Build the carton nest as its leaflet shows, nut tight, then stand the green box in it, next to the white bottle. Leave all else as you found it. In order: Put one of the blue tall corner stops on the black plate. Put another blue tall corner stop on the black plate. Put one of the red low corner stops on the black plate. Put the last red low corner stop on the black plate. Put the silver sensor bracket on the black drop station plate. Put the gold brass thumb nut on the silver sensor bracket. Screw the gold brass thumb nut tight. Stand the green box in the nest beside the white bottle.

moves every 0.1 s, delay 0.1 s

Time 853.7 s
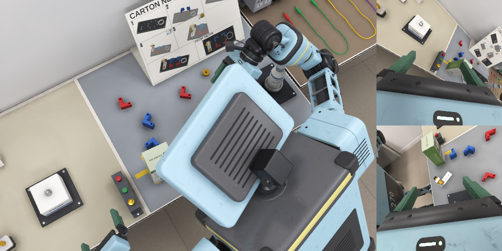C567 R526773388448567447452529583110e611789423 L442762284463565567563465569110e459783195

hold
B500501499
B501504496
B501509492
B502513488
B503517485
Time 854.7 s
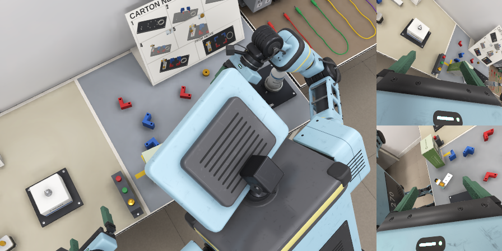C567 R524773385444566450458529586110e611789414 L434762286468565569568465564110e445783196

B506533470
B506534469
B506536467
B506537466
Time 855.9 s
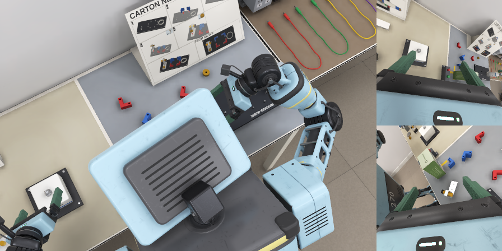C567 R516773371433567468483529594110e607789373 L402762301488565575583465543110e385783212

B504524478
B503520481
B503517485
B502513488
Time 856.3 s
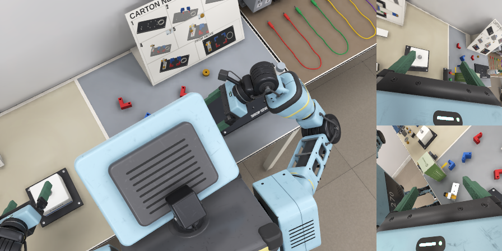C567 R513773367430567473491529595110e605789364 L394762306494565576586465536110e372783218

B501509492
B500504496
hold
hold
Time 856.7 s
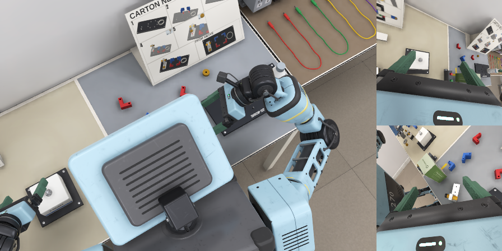C567 R511773366430567475493529596110e603789361 L391762308496565576587464534110e367783221

hold
hold
R493501500499503496500
R487503501499506492495
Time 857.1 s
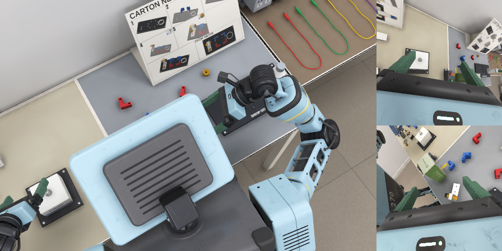C567 R512773366430567475493529596110e604789361 L391762308496565576587465534110e368783221

R481505501498508489500
R478506501498509487491
R477508502498510485500
R477508502498510485489
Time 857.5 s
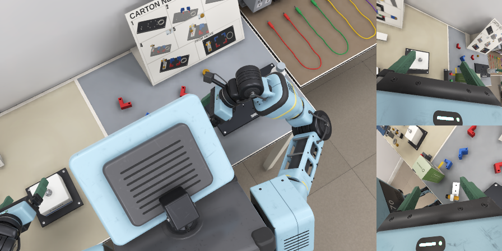C567 R504775366438576480508531595096e595784367 L391762308496565576587465534110e367783221

R477509501498510486500
R477510501498510486489e469482513
R477512501498510485500e472477512
R477513501498510485491e472476510
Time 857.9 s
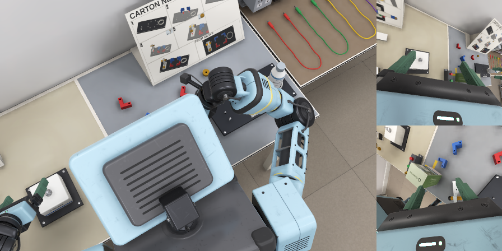C567 R494779367455588486529529591073e580778374 L391762308496565576587465534110e368783221

R477515500498511486500e471480508
R478516500498511486495e471479506
R478519500498510486500e470480504
R477520501498510486497e467480502
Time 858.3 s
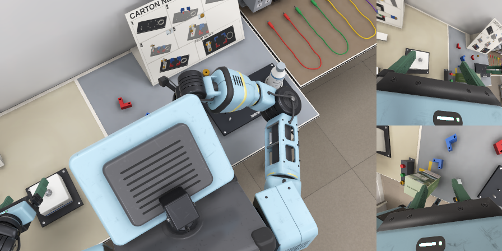C567 R484786367474596489549523584060e567768377 L391762308496565576587465534110e367783221

R477523500498510486500e466484501
R478525500498510486500e465485499
R478528500498510485500e463492497
R478529500498510486500e459500494
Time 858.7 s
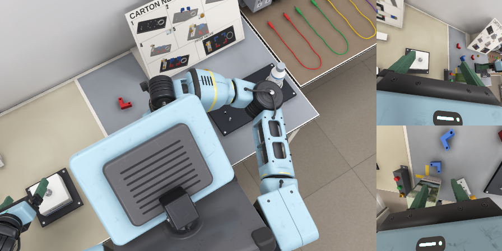C567 R475796367494599489565513575057e553761377 L391762308496565576587465534110e367783221

R480531499498509488500
R484530499498507490500e471504493
R492527498499504494500e484500496
R498518499e496500499
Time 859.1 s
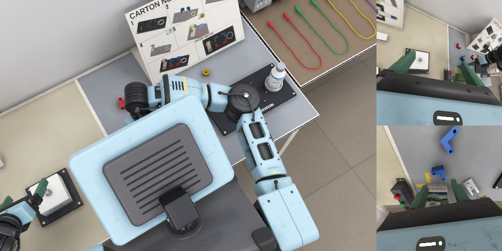C567 R466809366511598485576501565057e537762374 L391762308496565576587465534110e368783221

R500509499
hold
R500500500
hold
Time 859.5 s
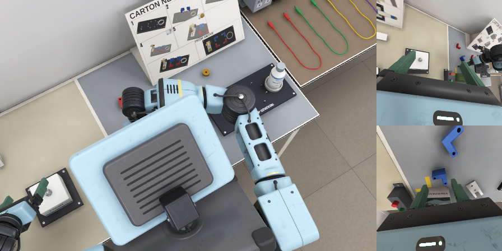C567 R466814366512598485577500564057e536762374 L391762308496565576587465534110e368783221

hold
R501510500
R502520499
R502524499
R502522499
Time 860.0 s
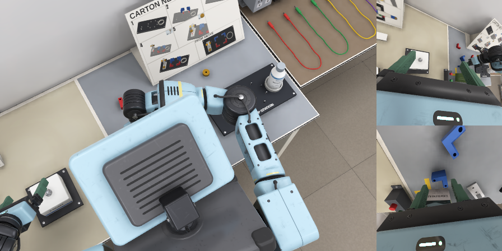C567 R466818366512598486577500564057e536764374 L391762308496565576587465534110e368783221

R502519498500501500500
R501516498
R500509499500500500500
R500503500
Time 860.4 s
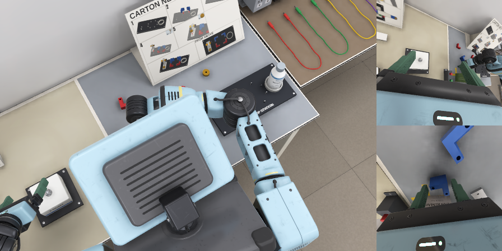C567 R467827365512598485577500564057e537769374 L391762308496565576587465534110e368783221

hold
R500500500500500500460
R500500500500500500460
R500500500500500500460
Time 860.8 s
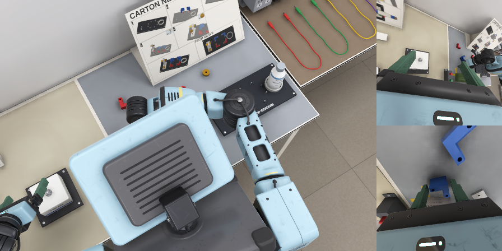C567 R467827365512598485577500564047e537769374 L391762308496565576587465534110e368783221

R500500500500500500460
hold
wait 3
R502487501
R506475504
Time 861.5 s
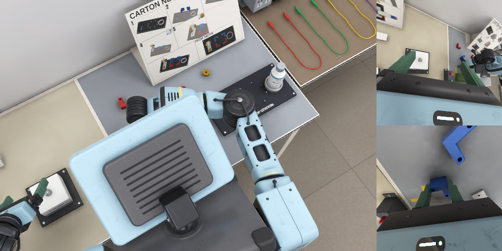C567 R467827365512598485577500564040e537769374 L391762308496565576587465534110e368783221

R520475513500501500500
R535483522
R542489528500502500500
R544491529500502500500
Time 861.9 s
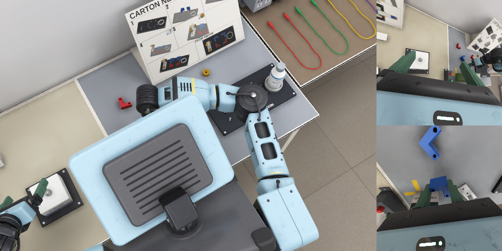C567 R477818372512598485578500563040e546765376 L391762308496565576587464534110e368783221

R544492528500502500500
R544493528500502499500
R545495529500502499500
R545496529500502500500e535494497
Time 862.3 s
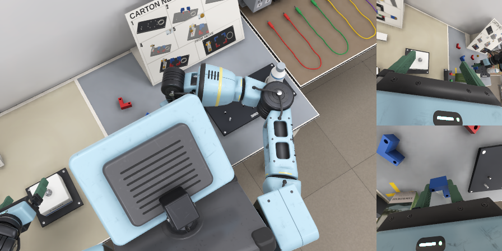C567 R496814385512598485580500560040e563763378 L391762308496565576587464534110e368783221

R544496529500502500500
R544496529500502500500
R544497529500502500500
R545499529
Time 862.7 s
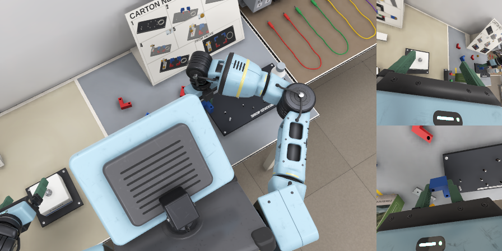C567 R516813398511598484582501558040e579761376 L391762308496565576587464534110e367783221

R545500529500502499500
R544500529
R544501529501502500500
R544502529501502500500
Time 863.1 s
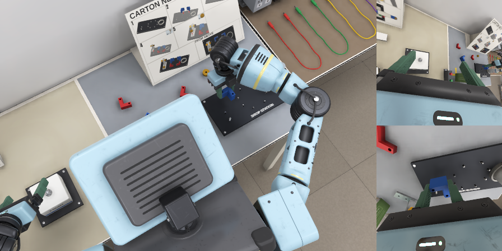C567 R535813411511598484583500556040e589761373 L391762308496565576587464534110e367783221

R545503529500502500500e511497495
R544503528500502499500
R540504526
R535508522501501500500
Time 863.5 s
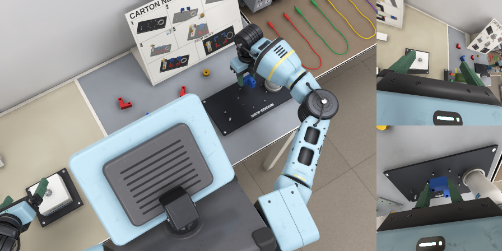C567 R554814423510598483585500553040e594761371 L391762308496565576587465534110e368783221

R521511515501501500500
R509514507
R501510501
hold
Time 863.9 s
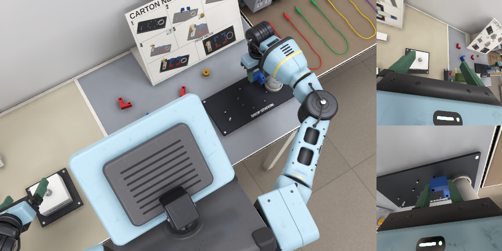C567 R562819429510598484585500552040e594763371 L391762308496565576587465534110e368783221

hold
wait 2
R500502499499500500500
R501504499
R501505499
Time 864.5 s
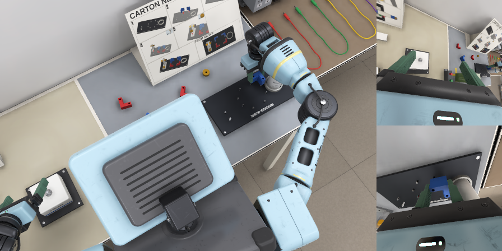C567 R562819428510598484585500552040e594763370 L391762308496565576587465534110e368783221

R500505499
R500506499
R500507500
R500508500
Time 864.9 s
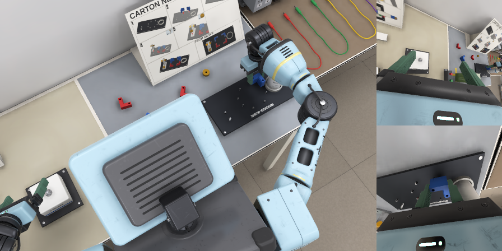C567 R562822428510598483585500552040e595764370 L391762308496565576587465534110e368783221

R500508500
R500505500
hold
hold
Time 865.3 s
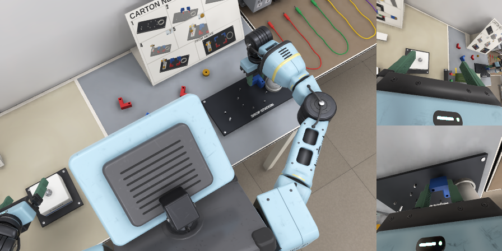C567 R562824428510598483585500552040e594765370 L391762308496565576587465534110e368783221

R500500500
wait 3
R500500501500500500510
hold
R500500500
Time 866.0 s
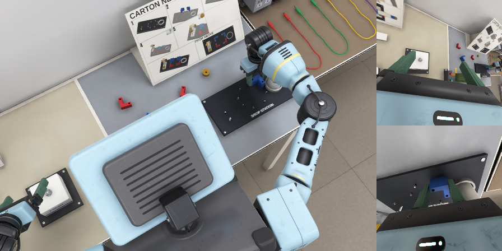C567 R562824428510598483585500552050e594765370 L391762308496565576587465534110e368783221

hold
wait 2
R498488501
R494476500501499501500
R479475493504497504500
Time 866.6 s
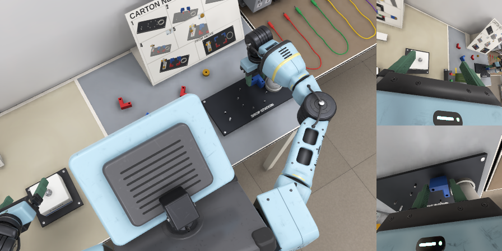C567 R562823428510598483585500552050e594765371 L391762308496565576587465534110e368783221

R465482486507494508500
R455488482509492510500
R452492479510491511503
R450495478510491512500
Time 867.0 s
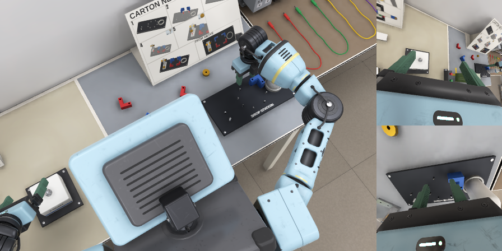C567 R551814424503600491582503558050e598762369 L391762308496565576587465534110e368783221

R450496478510492512500
R450496478509492512500e500501500
R450497478509491512500e498502501
R450498479510491512500e496504502
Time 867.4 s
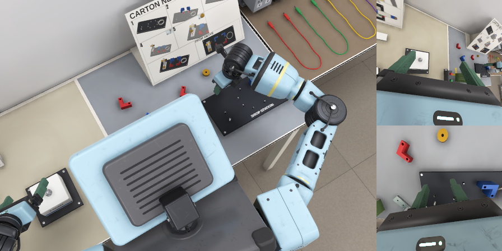C567 R527812413484598507571507570053e600764368 L391762308496565576587465534110e368783221

R450499478510491512503e494506503
R450498478510491512500
R449499477510491512500
R450500477510491512500
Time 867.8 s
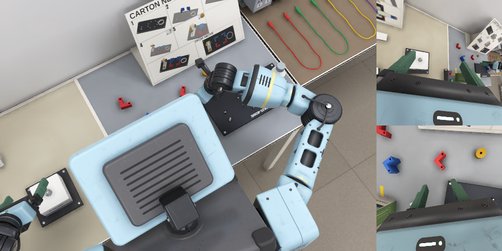C567 R505811404466592518560507580056e597766369 L391762308496565576587465534110e368783221

R450501477510491512500
R450502478510491512500e480511507
R451503478510492512500e477511507
R455505480509493510500
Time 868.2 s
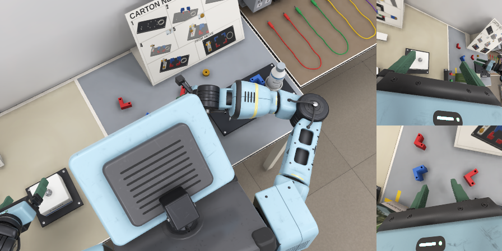C567 R483812393447581525548504588056e589771372 L391762308496565576587465534110e368783221

R462508484507494508500
R475511492504496505500
R487513499502498503500
R495509502
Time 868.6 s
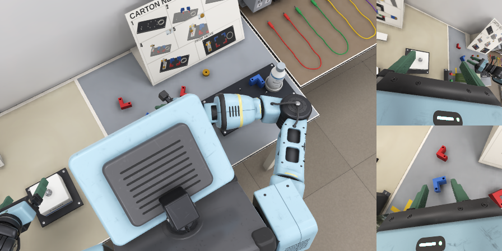C567 R467815386436572527539500592056e580777374 L391762308496565576587465534110e368783221

hold
hold
hold
hold
R496510502
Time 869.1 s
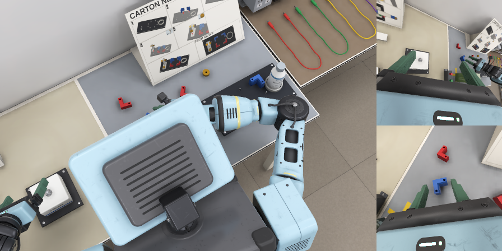C567 R466817387435571527539500592056e579779374 L391762308496565576587465534110e368783221

R491519504
R489523505
R490520505
R492518504e491507500
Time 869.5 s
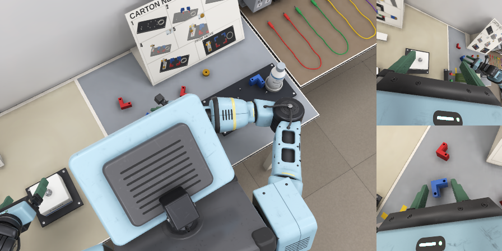C567 R464822388435571527539500592056e576783373 L391762308496565576587465534110e368783221

R493514503
R496508502
hold
hold
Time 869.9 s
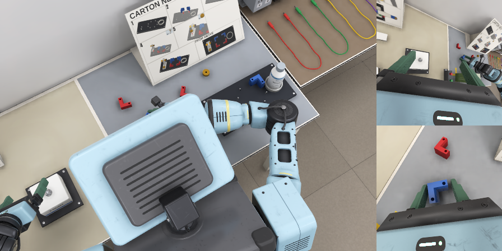C567 R460830390435571527539500592056e573785373 L391762308496565576587465534110e368783221

R500500500500500500460
R500501500500500500460
R500500500500500500460
R500500500500500500490
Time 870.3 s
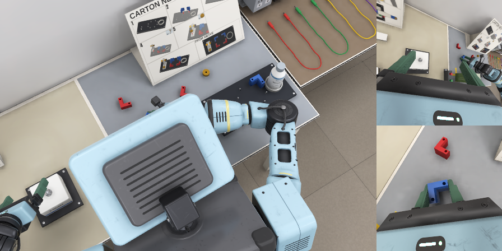C567 R460830389435571528539500592040e573785373 L391762308496565576587465534110e368783221

R500500500500500500490
R500500500500500500490
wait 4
R502488500
R507476502500502500500
R522475508500505500500
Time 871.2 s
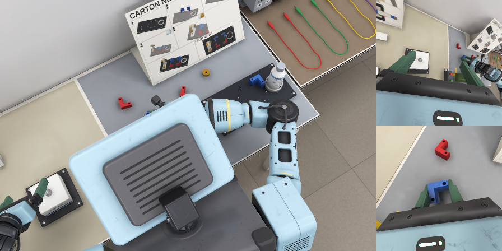C567 R460828389435571527539500592040e573785373 L391762308496565576587465534110e368783221

R537481513500508500500e531486496
R546486516500509500500e538487492
R548489517500510500500e539489489
R549492517500510500500e539491486
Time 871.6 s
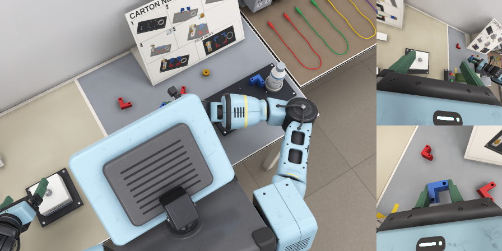C567 R477819396439571535550500587040e585779372 L391762308496565576587465534110e368783221

R549493518500510500500e538491484
R550495518500511500500e536491482
R550496517500511499500
R550498517500510499500
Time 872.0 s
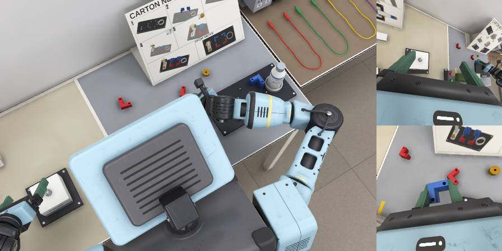C567 R498816404445570545563500578040e602775365 L391762308496565576587464534110e368783221

R550499517500510500500
R550500517500511500500
R550501517500511500500
R550502517500511500500e524489477
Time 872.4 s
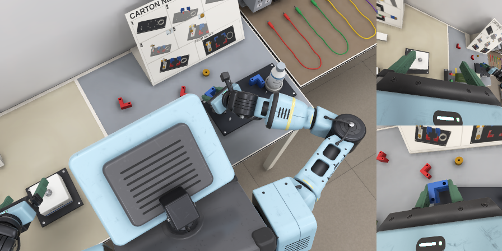C567 R517815410452571552573500568040e616772356 L391762308496565576587464534110e368783221

R549504517500510500500
R545505516500510500500
R539508513500508500500
R523511508500505500500
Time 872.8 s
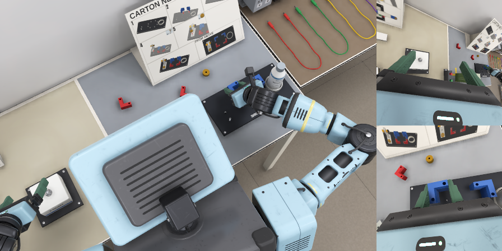C567 R540817418461571559584500555040e626768346 L391762308496565576587465534110e368783221

R509514503
R501510500
hold
R500500500
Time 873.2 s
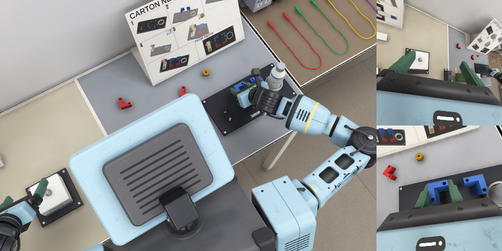C567 R544822420463571560585500552040e627769344 L391762308496565576587465534110e368783221

hold
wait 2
R499502501
R499504501500500499500
R499506501
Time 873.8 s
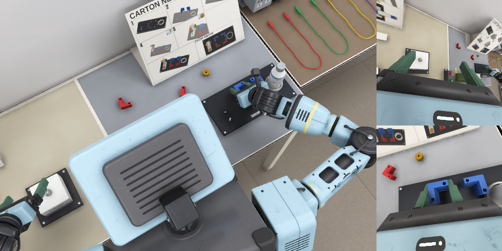C567 R544822420463571560585500552040e627769344 L391762308496565576587465534110e368783221

R499506501
R499506500
R500506500
R500508500
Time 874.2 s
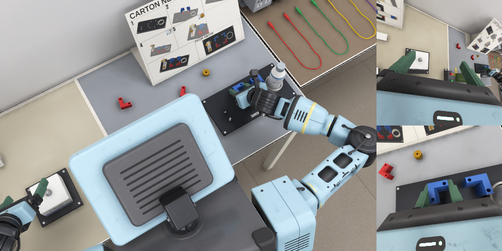C567 R544825420464571560585499552040e626770345 L391762308496565576587465534110e368783221

R500509500
hold
hold
hold
R500500500500500500500
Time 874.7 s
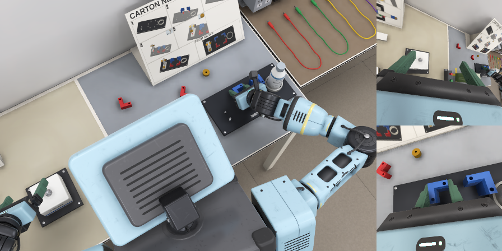C567 R544827420463571560585499552040e626771345 L391762308496565576587465534110e368783221

hold
hold
hold
R500500500500500500510
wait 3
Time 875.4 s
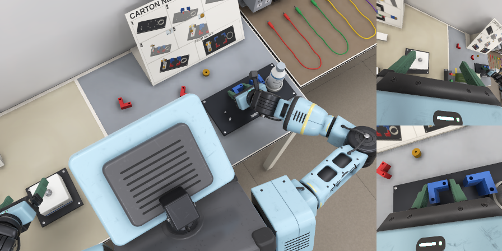C567 R544827420463571560585499552050e626771345 L391762308496565576587465534110e368783221

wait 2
R503489495
R505478490499500500500
R502471488497502499500
R494471490494505499497
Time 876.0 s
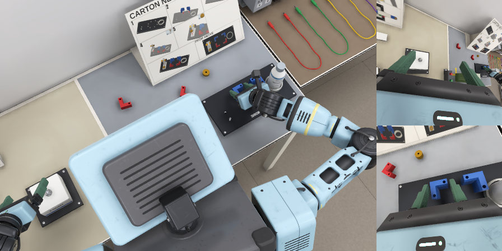C567 R545821418464572560586500552050e628769343 L391762308496565576587465534110e368783221

R482479497490508498500
R472488504487511497495
R467494506486512497500
R466495505485512497495e458502539
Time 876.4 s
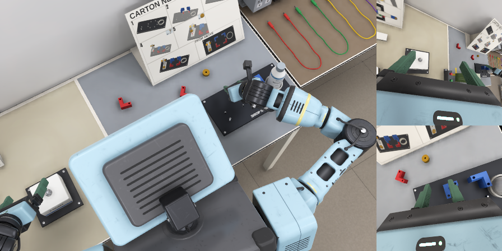C567 R536813417474581552592504540043e622769351 L391762308496565576587465534110e368783221

R467496505485512498500
R467497505486512497495
R467499505486512497500
R466499505486512497500
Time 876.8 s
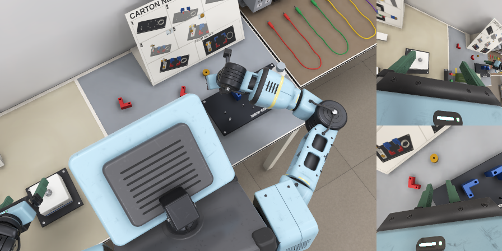C567 R522811419486592537597507521033e602770366 L391762308496565576587465534110e368783221

R467500505486512497500
R467501504486511498500
R466502504486511498500
R466504504486512497500
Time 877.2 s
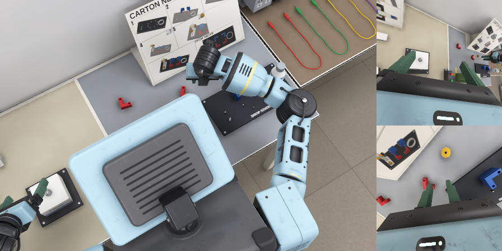C567 R508811420494598518600505503033e581769375 L391762308496565576587465534110e368783221

R469506503487511497500
R474509503490509498500
R484514502494506499500
R494516501
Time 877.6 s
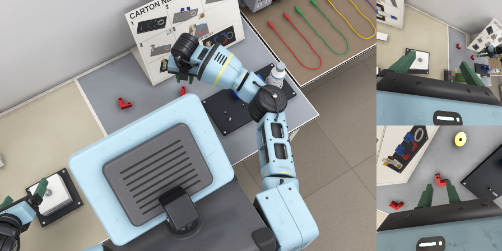C567 R495814422500600500599500487033e559768377 L391762308496565576587465534110e368783221

R500511501
hold
hold
R500500500500500500500
hold
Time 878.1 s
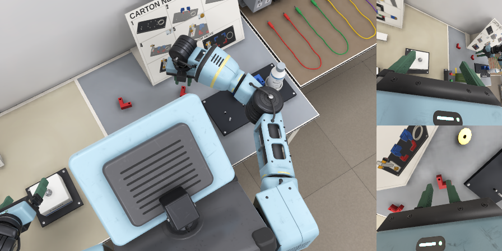C567 R494818422500600500599500486033e557770377 L391762308496565576587465534110e368783221

hold
R500510499
R501520499
R501525499
R500522500
